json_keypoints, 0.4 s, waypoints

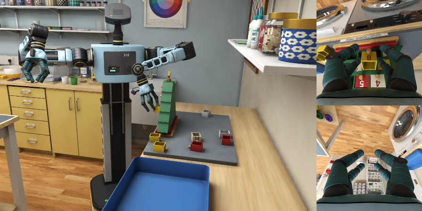R 424 -441 1180, 40 -12 -91, 30 95 0, 22, tips 18 -19 131, 19 20 131, -19 19 131, -19 -19 131. L 384 128 993, 27 33 -90, -76 65 1, 45, tips 19 31 131, 19 -30 131, -19 -26 133, -19 25 133. Base. Camera 1660 -269 1417, -91 30 -30, 31 95 2
{"right": {"points": [376.2, -426.1, 1289.2, 417.8, -461.3, 1180.2, 430.4, -420.7, 1180.2], "thumb": [18.3, -19.1, 131.3], "index": [18.6, 19.5, 131.1], "middle": [-18.6, 19.1, 131.0], "ring": [-18.6, -19.3, 131.2]}, "left": {"points": [351.6, 88.6, 1102.0, 359.8, 149.2, 993.8, 408.8, 107.1, 993.2], "thumb": [18.6, 30.7, 130.8], "index": [18.6, -30.2, 131.1], "middle": [-18.6, -26.1, 133.1], "ring": [-18.6, 25.4, 133.2]}, "base": [0.0, 0.0, 0.000]}

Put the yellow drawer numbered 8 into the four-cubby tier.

{"right": {"points": [376.1, -426.0, 1289.2, 417.7, -461.3, 1180.2, 430.4, -420.7, 1180.1], "ring": [-18.6, -19.6, 131.0]}, "left": {"points": [371.6, 104.4, 1112.7, 368.0, 155.1, 999.3, 420.4, 117.4, 999.1], "thumb": [18.6, 30.9, 130.8], "index": [18.6, -30.6, 130.9], "middle": [-18.6, -13.6, 130.5], "ring": [-18.6, 12.9, 130.5]}, "base": [0.0, 0.2, 0.000]}
